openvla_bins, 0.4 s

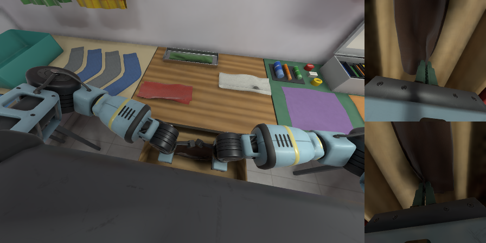R 142 167 547, 3 44 90, 20 -88 43, 5. L -52 142 559, 1 44 90, -19 88 -43, 3. Base. Head 10 60. Camera 1240, 0 -50 -87

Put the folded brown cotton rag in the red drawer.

128 130 131 128 128 128 32 128 129 130 128 128 128 33 128 128 128 128 128
